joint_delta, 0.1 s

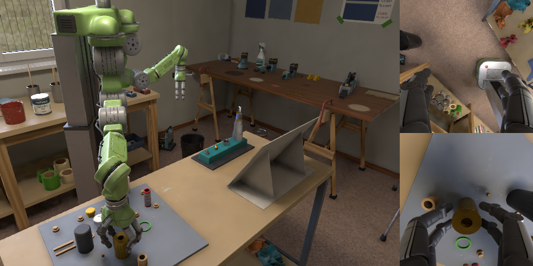R joints 78 9 67 17 143 113 -96, 183 -692 55, 0 0 -100, -95 33 0, 48, tips 19 -32 147, 18 32 146, -18 32 147, -18 -32 147. L joints 38 -41 95 64 105 164 158, 345 400 168, 0 0 -100, 0 -100 0, 126, tips 18 74 147, 18 -74 147, -18 -74 147, -18 74 147. Torso joints 738. Base. Camera 377 -1351 751, 5 90 -44, 100 -4 2

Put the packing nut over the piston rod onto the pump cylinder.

R500499491504505490506501t500500500i500500500m500500500r500500500 B500500500
